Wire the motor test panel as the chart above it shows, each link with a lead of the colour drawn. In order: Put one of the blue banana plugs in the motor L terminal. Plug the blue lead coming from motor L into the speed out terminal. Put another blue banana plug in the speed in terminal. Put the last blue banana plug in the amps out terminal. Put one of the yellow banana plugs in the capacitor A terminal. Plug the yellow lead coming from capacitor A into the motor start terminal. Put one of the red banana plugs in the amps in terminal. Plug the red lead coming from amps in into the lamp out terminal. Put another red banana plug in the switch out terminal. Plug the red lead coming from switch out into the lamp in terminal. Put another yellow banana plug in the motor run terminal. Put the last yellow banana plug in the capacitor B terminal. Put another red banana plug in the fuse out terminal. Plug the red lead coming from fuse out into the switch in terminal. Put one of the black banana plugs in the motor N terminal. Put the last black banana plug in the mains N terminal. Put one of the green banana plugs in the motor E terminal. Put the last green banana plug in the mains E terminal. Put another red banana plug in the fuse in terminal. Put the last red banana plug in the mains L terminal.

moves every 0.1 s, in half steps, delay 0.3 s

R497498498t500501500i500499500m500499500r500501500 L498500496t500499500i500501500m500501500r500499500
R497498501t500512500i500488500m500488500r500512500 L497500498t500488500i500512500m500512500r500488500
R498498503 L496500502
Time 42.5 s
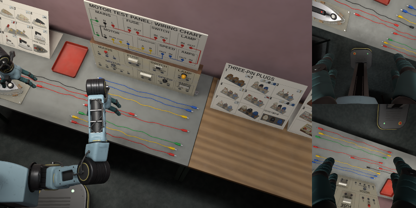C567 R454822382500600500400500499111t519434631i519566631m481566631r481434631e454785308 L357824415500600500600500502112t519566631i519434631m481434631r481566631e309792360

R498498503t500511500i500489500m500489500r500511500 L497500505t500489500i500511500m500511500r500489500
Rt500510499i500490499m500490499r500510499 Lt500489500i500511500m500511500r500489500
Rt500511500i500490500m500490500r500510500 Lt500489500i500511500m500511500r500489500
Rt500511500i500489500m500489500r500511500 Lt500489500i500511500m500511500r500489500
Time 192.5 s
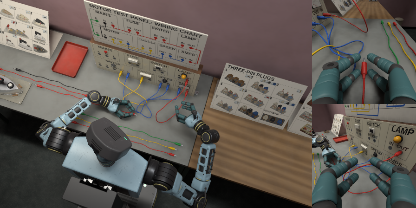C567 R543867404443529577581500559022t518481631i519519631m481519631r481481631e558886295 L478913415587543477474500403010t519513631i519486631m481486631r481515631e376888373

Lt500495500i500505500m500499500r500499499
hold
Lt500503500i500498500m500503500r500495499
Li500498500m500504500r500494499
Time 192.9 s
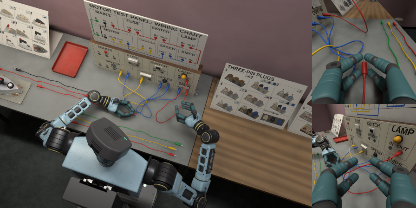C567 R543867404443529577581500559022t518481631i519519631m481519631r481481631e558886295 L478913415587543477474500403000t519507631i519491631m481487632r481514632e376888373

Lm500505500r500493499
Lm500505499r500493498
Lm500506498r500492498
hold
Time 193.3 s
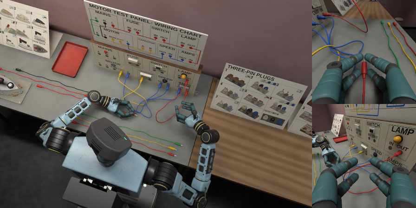C567 R543867404443529577581500559022t518481631i519519631m481519631r481481631e558886295 L478913415587543477474500403002t519509631i519491631m481487632r481514632e376888373

Lm500506498r500491497
Lm500507498r500491497
L501498498m500507497r500490497
L500484500m500508497r500490496
L501462506501498498500r500489496
L505426515504488498500m500509496
L512398525508476496500
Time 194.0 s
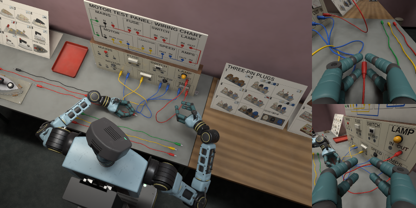C567 R543867404443529577581500559022t518481631i519519631m481519631r481481631e558886295 L478912415587543477474500403003t519510631i519490631m481488632r481513632e376888373

L522382536511464495500m500510496r500489495
L529380543512458493500m500510496r500488495
L536384548513452494500m500511496
L539392547514450493500m500511495r500488495e532508521
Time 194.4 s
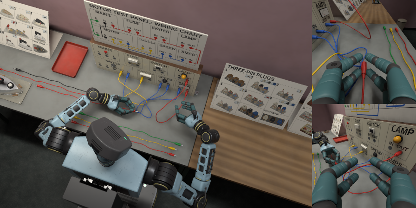C567 R543867404443529577581500559022t518481631i519519631m481519631r481481631e558886295 L479902418589543483480502402003t519510631i519490631m481488632r481512632e374886375

L544398543516446494500m500512495e553520518
L547408538518444495500r500487494
L550418533518442498500m500513495
L552430530518440498500
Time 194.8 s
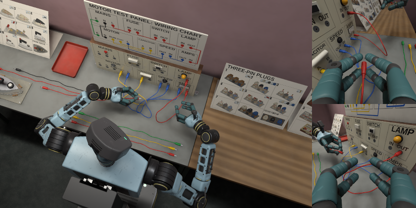C567 R543867404443529577581500559022t518481631i519519631m481519631r481481631e558886295 L484885425591541506503508400004t519510631i519490631m481488632r481512632e376885379

L552444522517440499500m500514494r500486494
L554456516518440502500
L553468511517442504500m500515494
L554480505517442507500r500486494
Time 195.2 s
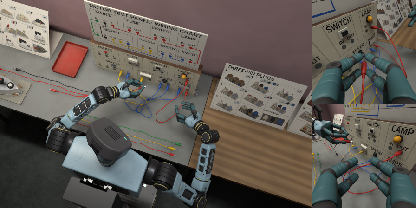C567 R543867404443529577581500559022t518481631i519519631m481519631r481481631e558886295 L493868434582537543539519410004t519510631i519490631m481488632r481511632e391890382

L553494499514442507500m500515493r500485493e616498480
L554506495513444509500m500516493
L554518495513446509500
L554530497512448510500m500517493r500484493e589474492
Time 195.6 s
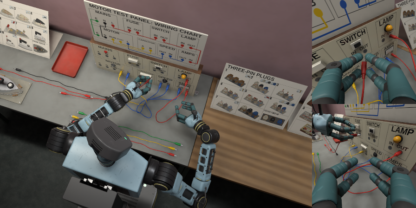C567 R543867404443529577581500559022t518481631i519519631m481519631r481481631e558886295 L502862438562532572566528430004t519510631i519490631m481488632r481511632e412893380

L550540504512456510500e572466511
L543542511509464508500m500517492r500484492e556462525
L528538519506478506500m500518492e533470526
L516528520r500483492e515478524
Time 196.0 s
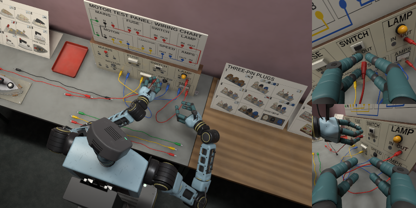C567 R543867404443529577581500559022t518481631i519519631m481519631r481481631e558886295 L511864438534529590583536457004t519510631i519490631m481488632r481511632e430891377

L506518513
Lm500519491
L497502501r500482492
Lm500520491
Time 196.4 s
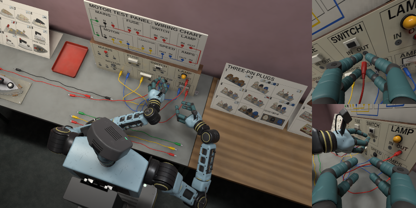C567 R543867404443529577581501559022t518481631i519519631m481519631r481481631e558886295 L517871441517526595587541474004t519510631i519490631m481488632r481511631e437886381

hold
Lm500520490r500482491
Lm500521490r500481491
hold
Lr500480491
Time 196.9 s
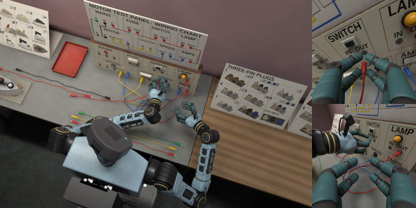C567 R543867404443529577581501559022t518481631i519519631m481519631r481481631e558886295 L517872442517526595587541473004t519510631i519490631m481488632r481512632e437885382

hold
Lm500522489r500480490
hold
Lr500479490
hold
L498498503m500523489
L501498510m500523488r500478489
L504500519500498500500
L506500523m500523488
L506498523m500524488r500477489
L505498518
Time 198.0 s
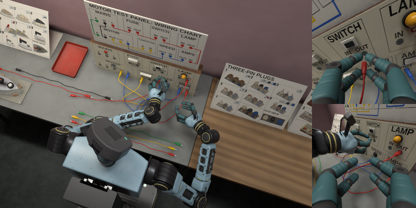C567 R543867404443529577581500559022t518481631i519519631m481519631r481481631e558886295 L517872443517526595587541473004t519510631i519490631m481489632r481512632e437885382

L503496514m500524487r500477488
L503494509r500476488
L503492507
L503492507m500525487
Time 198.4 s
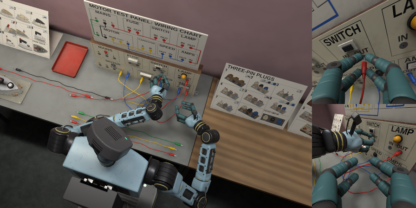C567 R543867404443529577581500559022t518481631i519519631m481519631r481481631e558886295 L519872447516526595587541474004t519510631i519490631m481489632r481512632e439883383

L501494506r500475487
hold
hold
Lr500474487
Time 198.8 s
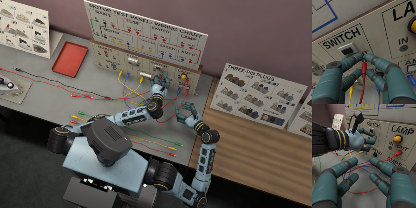C567 R543867404443529577581500559022t518481631i519519631m481519631r481481631e558886295 L520871448516526595587541474004t519510631i519490631m481489631r481512632e440882384

Lm500526486r500474486
hold
hold
Lr500473486
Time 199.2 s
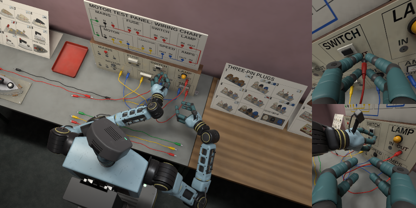C567 R543867404443529577581500559022t518481631i519519631m481519631r481481631e558886295 L520871448516526595587541474004t519510631i519490631m481489632r481512632e440882384

L499498504
L502498508m500527485r500473485
L501498513
L502500516r500472485
L501498513
L502498516m500528485
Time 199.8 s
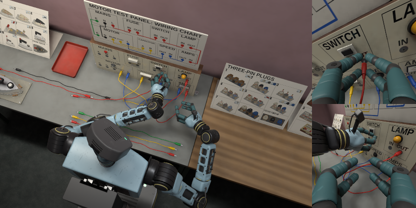C567 R543867404443529577581500559022t518481631i519519631m481519631r481481631e558886295 L520871449516526595587541474004t519510631i519490631m481489632r481511632e440882384

L502500518m500528484r500472484
L503502521r500471484
L503502521
hold
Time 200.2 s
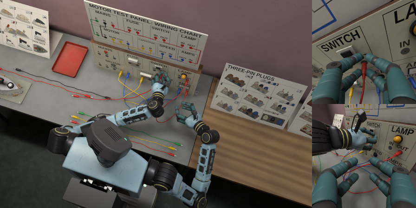C567 R543867403443529577581500559022t518481631i519519631m481519631r481481631e558886295 L521870450516527595587541474004t519510631i519490631m481489631r481511632e441881384

Lm500529484r500471484
hold
hold
L498500506501500498500m500529483r500470483
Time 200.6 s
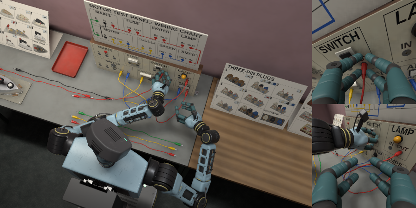C567 R543867403443529577581500559022t518481631i519519631m481519631r481481631e558886295 L521871451516527595587541474004t519510631i519490631m481489631r481511631e441880385

L496498499500500500500t500506500i500494500m500524485r500476485
L497498498t500516500i500484500m500513489r500487489
Lm500510490r500489490
Lm500507491r500492491
Li500489501m500506494r500494494
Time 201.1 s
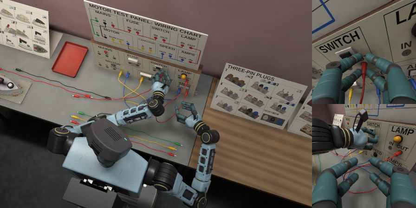C567 R543867404443529577581500559022t518481631i519519631m481519631r481481631e558886295 L521871451516527595587541474008t519512631i519488631m481489631r481511631e441881384

Li500487502m500504496r500497496
Li500486502m500502498r500499498
Li500486501m500499499r500502499
Li500491501m500496501r500504501
